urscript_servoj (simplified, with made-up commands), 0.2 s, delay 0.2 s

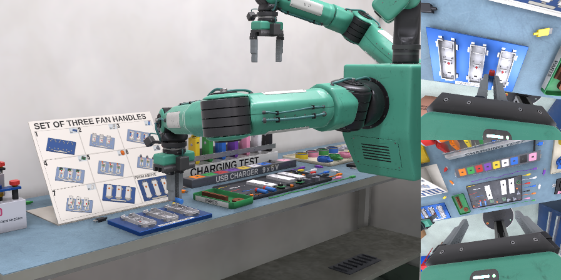R joints 123 10 -88 77 -59 104 -109, 536 36 1236, 0 0 -100, 0 -100 0, 110. L joints 104 89 -112 114 87 -83 25, 438 514 866, 0 0 -100, 1 -100 0, 13. Torso joints 565. Base. Camera -766 1495 1255, 73 -67 -15, -68 -73 0
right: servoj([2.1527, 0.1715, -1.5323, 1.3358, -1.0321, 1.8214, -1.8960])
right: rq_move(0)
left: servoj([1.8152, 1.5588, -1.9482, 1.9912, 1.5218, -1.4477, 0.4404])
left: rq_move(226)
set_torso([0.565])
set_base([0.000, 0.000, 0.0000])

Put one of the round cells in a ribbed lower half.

left: servoj([1.7765, 1.6339, -1.9050, 1.8168, 1.5238, -1.4495, 0.1946])
left: rq_move(236)
